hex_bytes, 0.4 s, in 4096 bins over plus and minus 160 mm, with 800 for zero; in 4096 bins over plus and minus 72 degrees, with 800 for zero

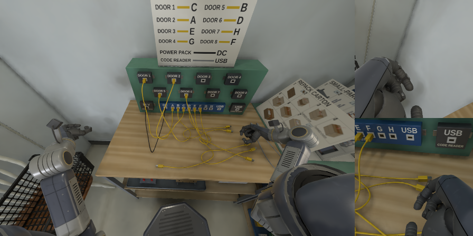R 342 544 347, -61 79 -4, 13 15 98, 11, tips 17 29 106, 18 65 108, 6 44 74, -10 40 66, -21 39 60. L -424 426 335, 17 52 83, 97 3 -22, 15, tips 17 -26 107, 17 -68 108, 7 -44 74, -10 -40 66, -21 -39 59. Base. Head -9 48. Camera 648, 0 74 67, 100 0 0

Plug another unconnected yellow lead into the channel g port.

3AC62B76D75863E561E3C800800800800800800800800800800800800800800800800800800800800800D80800800800800800800800800800800800800800800800800800800800800
